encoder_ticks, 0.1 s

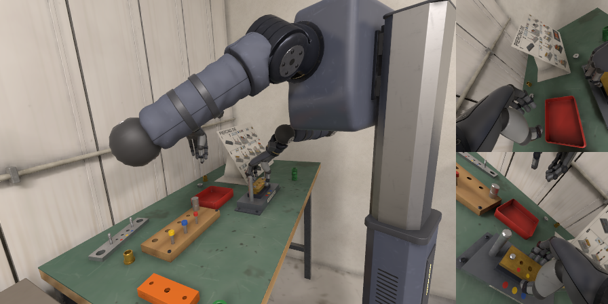R joints 40 28 -89 123 5 -82 71, 352 4 890, 1 0 -100, 92 40 0, 45, tips 15 17 124, 21 77 126, 4 77 126, -12 77 122, -27 73 109. L joints 35 55 -43 121 57 -66 11, 474 181 1014, 0 0 -100, -76 65 0, 35, tips 15 -22 125, 21 -72 125, 4 -72 126, -13 -72 121, -28 -75 109. Torso joints 808. Base. Camera -240 598 1206, 78 -59 -21, -62 -78 -8
2501,2363,1033,3447,2108,1119,2852,45,15,17,124,21,77,126,4,77,126,-12,77,122,-27,73,109,2448,2668,1559,3424,2702,1295,2176,35,15,-22,125,21,-72,125,4,-72,126,-13,-72,121,-28,-75,109,808,0,0,2048

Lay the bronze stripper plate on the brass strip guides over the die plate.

2508,2363,1043,3466,2122,1098,2847,56,15,10,124,21,82,126,4,82,126,-12,83,122,-27,83,109,2463,2664,1563,3376,2728,1304,2138,35,15,-22,125,21,-72,125,4,-72,126,-13,-72,121,-28,-75,109,808,0,0,2048
